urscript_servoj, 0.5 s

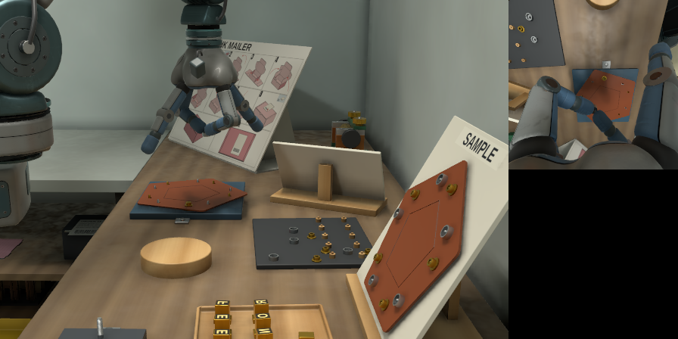R joints 60 -85 18 112 0 50 -83, 466 4 130, 0 0 -100, -30 95 0, 5, tips 0 -12 128, 116 0 145, 0 12 128, -120 0 142. Torso joints 578. Base. Camera 81 -976 358, 42 87 -26, 90 -44 0
servoj([1.0548, -1.4836, 0.3097, 1.9614, 0.0002, 0.8694, -1.4438])
rq_move(247)
set_thumb([0.000, -0.012, 0.128])
set_index([0.116, 0.000, 0.145])
set_middle([0.000, 0.012, 0.128])
set_ring([-0.120, 0.000, 0.142])
set_torso([0.578])
set_base([0.000, 0.000, 0.0000])

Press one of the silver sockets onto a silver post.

servoj([1.1127, -1.5433, 0.5764, 1.9606, -0.0021, 0.6001, -1.4386])
rq_move(249)
set_thumb([0.000, -0.011, 0.127])
set_middle([0.000, 0.011, 0.126])
set_torso([0.581])
set_base([0.000, 0.000, 0.0002])
